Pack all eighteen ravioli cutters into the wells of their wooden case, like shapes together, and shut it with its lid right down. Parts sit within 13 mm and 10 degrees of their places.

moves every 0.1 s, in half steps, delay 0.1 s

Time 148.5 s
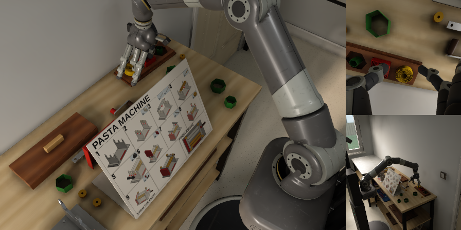C552 R485703473500600503450503413068t500453676i530622660m500545678r470624657e551597408

R542500481490534492500
R543500482490534492500
R543500482490534492500
R543500482490534492500
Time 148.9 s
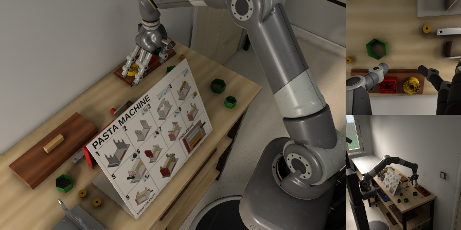C552 R494703468506600496429501430068t500453676i530622660m500545678r470624657e552594406

R544500480490534492500
R544500480490536495500
R543500482488536496500
R543500482488534496500
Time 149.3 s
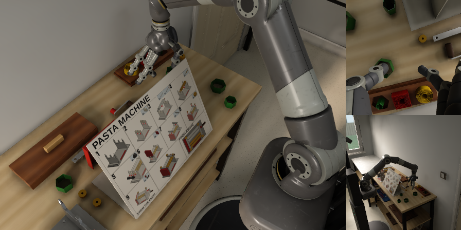C552 R504703464508599486412500452068t500453676i530622660m500545678r470624657e555591405

R542502481489534497500
R543500478489534497500
R544500480487534498500
R541502479487534498500
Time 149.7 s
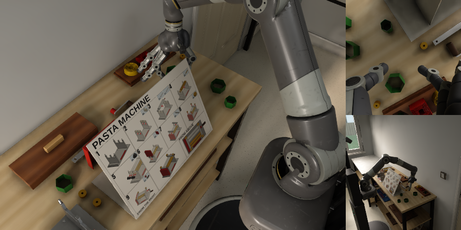C552 R513703459505597476403499477068t500453676i530622660m500545678r470624657e560588405

R541502479488536500500
R539500476488536500500
R541502475487534501500
R538502474488534503500
